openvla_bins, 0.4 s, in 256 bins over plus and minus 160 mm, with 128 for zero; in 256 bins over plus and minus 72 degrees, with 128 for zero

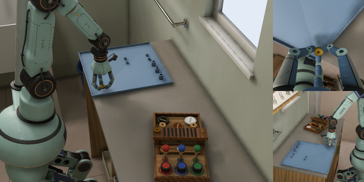R -159 -24 1901, 0 79 62, 32 59 -74, 20, tips 0 -18 145, 16 9 145, -16 9 146. Base. Camera 1189, 0 -79 -61

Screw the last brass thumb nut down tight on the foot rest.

165 111 75 128 109 112 10 128 128 128 128 128 128 128 128 128 128 128 128
